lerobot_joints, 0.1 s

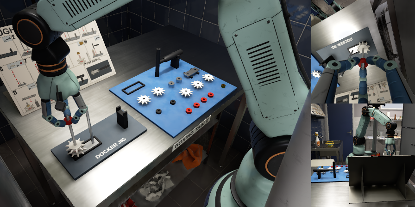R joints -27 18 95 -4 60 -2, 434 220 163, 0 0 -100, 85 52 0, 19, tips 0 -17 146, 15 8 146, -16 9 147. Torso joints 283. Base. Camera -13 423 598, 47 -60 -65, -76 -64 4
{"j1.pos": -27.2, "j2.pos": 18.0, "j3.pos": 95.4, "j4.pos": -4.2, "j5.pos": 60.3, "j6.pos": -2.4, "grip.pos": 14, "thumb_x.pos": 0.0, "thumb_y.pos": -17.5, "thumb_z.pos": 146.4, "index_x.pos": 15.4, "index_y.pos": 7.9, "index_z.pos": 146.4, "middle_x.pos": -15.9, "middle_y.pos": 9.1, "middle_z.pos": 147.3, "t1.pos": 283.1, "forward.pos": 0.0, "left.pos": 0.0, "turn_left.pos": 0.0}

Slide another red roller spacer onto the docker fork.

{"j1.pos": -26.9, "j2.pos": 21.0, "j3.pos": 98.7, "j4.pos": -4.5, "j5.pos": 53.9, "j6.pos": -2.1, "grip.pos": 3, "thumb_x.pos": 0.0, "thumb_y.pos": -13.1, "thumb_z.pos": 144.6, "index_x.pos": 8.7, "index_y.pos": 4.8, "index_z.pos": 143.6, "middle_x.pos": -8.0, "middle_y.pos": 4.8, "middle_z.pos": 144.0, "t1.pos": 283.0, "forward.pos": -0.1, "left.pos": 0.1, "turn_left.pos": 0.0}
